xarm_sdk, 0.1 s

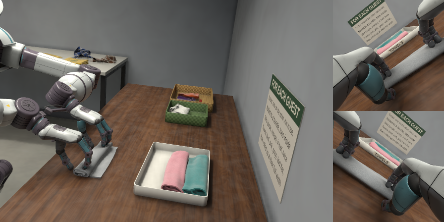R 754 -300 830, 32 -2 -95, 95 4 32, 38, tips 21 29 153, 30 87 154, 6 87 154. L 762 -120 830, 32 -1 -95, -94 10 -32, 38, tips 21 -29 153, 29 -87 154, 6 -87 154. Base. Camera 1151 -1237 1402, -10 94 -33, 99 14 9
right.set_servo_cartesian([753.9, -299.9, 830.1, 161.4, 1.6, 91.7])
right.set_gripper_position(270)
right.move_thumb(21.4, 28.6, 152.8)
right.move_index(29.6, 86.7, 154.3)
right.move_middle(5.9, 86.9, 154.4)
left.set_servo_cartesian([761.6, -120.3, 829.9, -161.6, 1.1, -95.9])
left.set_gripper_position(269)
left.move_thumb(21.3, -29.2, 152.9)
left.move_index(29.5, -87.1, 154.3)
left.move_middle(5.5, -87.4, 154.1)
base.move(0.0, 0.0, 0.0)

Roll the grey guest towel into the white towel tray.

right.set_servo_cartesian([756.2, -300.0, 830.1, 161.4, 1.6, 91.7])
right.set_gripper_position(213)
right.move_thumb(21.4, 32.5, 152.8)
right.move_index(29.6, 82.9, 154.3)
right.move_middle(5.9, 82.2, 154.5)
left.set_servo_cartesian([763.7, -120.4, 828.8, -161.6, 1.2, -95.9])
left.set_gripper_position(213)
left.move_thumb(21.3, -33.3, 152.8)
left.move_index(29.5, -83.1, 154.3)
left.move_middle(5.5, -83.4, 154.1)
base.move(0.0, 0.1, 0.0)
